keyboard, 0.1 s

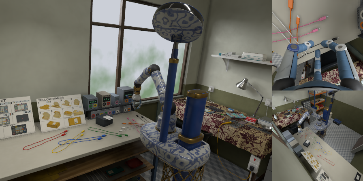R 55 682 1884, 1 100 7, 38 -7 92, 24, tips 0 -20 147, 17 10 147, -17 10 147. Base. Camera 818, 2 26 97, 100 -9 0

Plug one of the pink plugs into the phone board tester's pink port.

> a3 f5 s1 e2
